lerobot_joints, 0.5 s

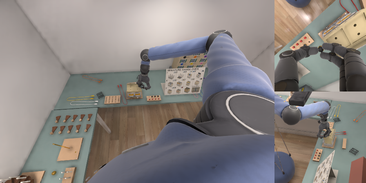R joints 80 60 -103 107 -70 -12 112, 651 -411 159, 0 0 -100, 91 41 0, 6, tips 0 -16 159, 15 14 161, -15 10 159. Torso joints 926. Base. Camera 122 -45 934, 53 -29 -79, -49 -87 0
{"j1.pos": 79.9, "j2.pos": 59.8, "j3.pos": -103.3, "j4.pos": 107.5, "j5.pos": -70.4, "j6.pos": -11.7, "j7.pos": 112.3, "grip.pos": 4, "thumb_x.pos": 0.0, "thumb_y.pos": -16.3, "thumb_z.pos": 159.0, "index_x.pos": 15.2, "index_y.pos": 14.0, "index_z.pos": 160.7, "middle_x.pos": -15.2, "middle_y.pos": 10.2, "middle_z.pos": 159.5, "t1.pos": 926.3, "forward.pos": 0.0, "left.pos": 0.0, "turn_left.pos": 0.0}

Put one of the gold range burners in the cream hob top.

{"j1.pos": 82.2, "j2.pos": 52.6, "j3.pos": -104.4, "j4.pos": 102.7, "j5.pos": -71.3, "j6.pos": -9.4, "j7.pos": 94.9, "grip.pos": 0, "thumb_x.pos": 0.0, "thumb_y.pos": -13.6, "thumb_z.pos": 157.7, "index_x.pos": 15.2, "index_y.pos": 11.2, "index_z.pos": 159.2, "middle_x.pos": -15.2, "middle_y.pos": 9.2, "middle_z.pos": 159.2, "t1.pos": 926.3, "forward.pos": 0.0, "left.pos": 0.0, "turn_left.pos": 0.0}
